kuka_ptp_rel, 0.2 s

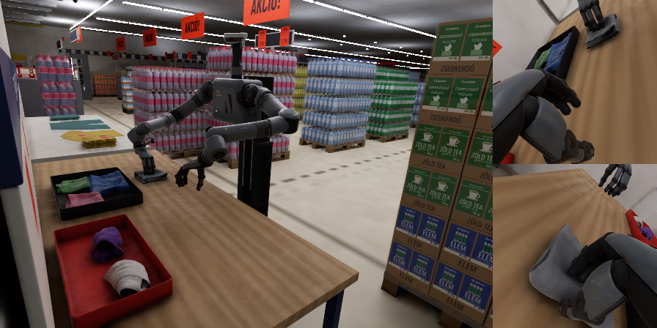R joints 32 42 -42 90 90 -63 -61, 536 -99 28, 0 13 -99, 0 99 13, 35, tips 17 21 124, 26 72 125, 6 74 125, -15 71 121. L joints 9 74 -19 101 109 -53 -57, 514 345 95, 6 -12 -99, -48 87 -13, 52, tips 17 -13 124, 27 -81 125, 6 -81 125, -16 -81 121. Torso joints 703. Base. Camera 1034 1365 537, -59 -75 -29, -79 61 4

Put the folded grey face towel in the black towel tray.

R: PTP_REL {A1 0.72, A2 0.12, A3 -1.12, A4 0.94, A5 -2.02, A6 -0.15, A7 2.35}
R: GRIP(26.5)
R: SET_thumb({thumb_x 0.0, thumb_y 1.2, thumb_z 0.0})
R: SET_index({index_x -0.7, index_y -3.0, index_z 0.1})
R: SET_middle({middle_x 0.0, middle_y -3.9, middle_z -0.5})
R: SET_ring({ring_x 0.3, ring_y -2.8, ring_z 0.0})
L: GRIP(51.9)
